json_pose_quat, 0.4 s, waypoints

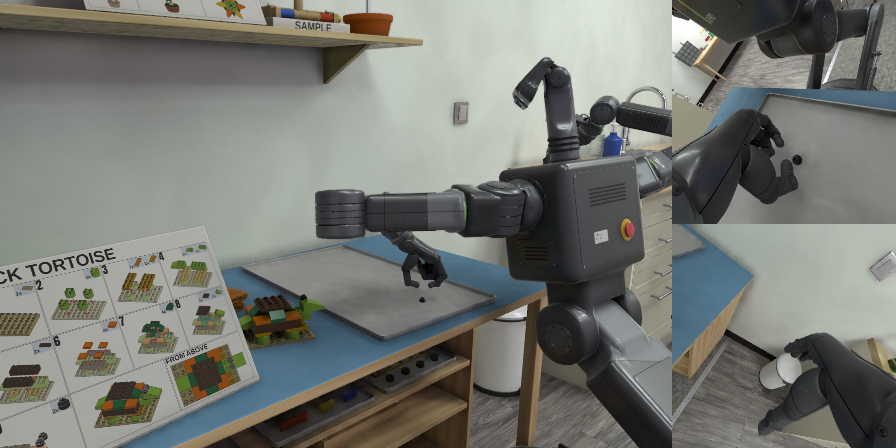R 320 -388 1003, 0 0 -100, 100 0 0, 96, tips 15 -12 123, 21 106 124, 4 106 125, -13 107 122, -28 104 102. L 291 202 776, 0 0 -100, 57 82 0, 10, tips 18 -29 106, 18 -64 108, 6 -44 74, -10 -40 66, -21 -39 59. Base. Camera -657 1149 1254, 79 -57 -23, -58 -81 0
{"right": {"position": [0.320, -0.388, 1.003], "rotation": [0.001, -0.707, -0.707, 0.000], "gripper": 0.096, "thumb": [0.015, -0.012, 0.123], "index": [0.021, 0.106, 0.124], "middle": [0.004, 0.106, 0.125], "ring": [-0.013, 0.107, 0.122], "little": [-0.028, 0.104, 0.102]}, "left": {"position": [0.291, 0.202, 0.776], "rotation": [0.001, 0.299, 0.954, 0.000], "gripper": 0.010, "thumb": [0.018, -0.029, 0.106], "index": [0.018, -0.064, 0.108], "middle": [0.006, -0.044, 0.074], "ring": [-0.010, -0.040, 0.066], "little": [-0.021, -0.039, 0.059]}, "base": [0.000, 0.000, 0.000]}

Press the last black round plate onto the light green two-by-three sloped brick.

{"left": {"position": [0.290, 0.203, 0.750], "rotation": [0.000, 0.299, 0.954, 0.001], "gripper": 0.011, "thumb": [0.017, -0.029, 0.106], "middle": [0.007, -0.044, 0.073], "ring": [-0.010, -0.041, 0.066]}}
